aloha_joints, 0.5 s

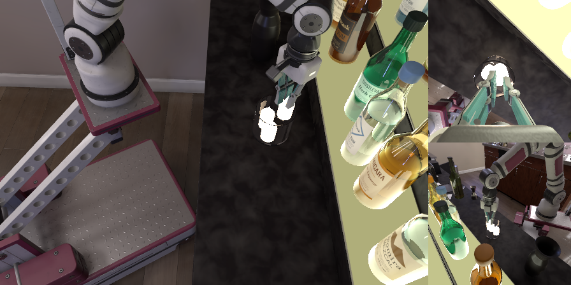R joints 52 24 8 99 -4 57 -50, 605 -367 143, 0 0 -100, 12 -99 0, 13. Torso joints 433. Camera 177 -759 777, 27 48 -83, 88 -48 1
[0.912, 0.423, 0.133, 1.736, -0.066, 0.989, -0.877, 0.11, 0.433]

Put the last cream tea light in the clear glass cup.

[0.925, 0.498, 0.152, 1.800, -0.096, 0.852, -0.852, 0.08, 0.433]
